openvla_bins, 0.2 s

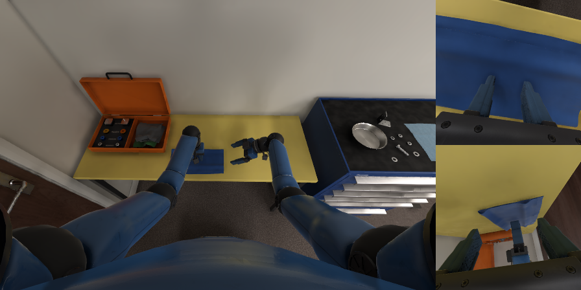R 83 46 935, -78 29 55, -7 84 -54, 91. L -116 71 977, 0 54 84, -100 0 0, 43. Base. Head 0 57. Camera 887, 0 -54 -84

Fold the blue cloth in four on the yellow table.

128 128 128 128 128 128 247 128 128 129 128 128 128 117 128 128 128 128 128
